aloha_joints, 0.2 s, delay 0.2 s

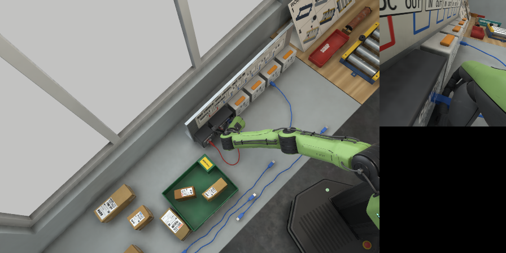R joints 18 42 38 -82 148, 290 -681 25, 8 -39 -92, -96 -28 3, 3, tips 17 34 106, 18 59 109, 7 45 62, -10 43 56. Torso joints 809. Base. Camera 542 -163 1621, -4 -36 -93, -87 48 -15
[0.306, 0.740, 0.655, -1.436, 2.586, 0.04, 0.017, 0.034, 0.106, 0.018, 0.059, 0.109, 0.007, 0.045, 0.062, -0.010, 0.043, 0.056, 0.809, 0.000, 0.000, 0.000]

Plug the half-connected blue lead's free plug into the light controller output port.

[0.305, 0.739, 0.656, -1.439, 2.587, 0.08, 0.017, 0.030, 0.107, 0.019, 0.062, 0.109, 0.007, 0.045, 0.062, -0.010, 0.043, 0.055, 0.808, 0.000, 0.000, 0.000]
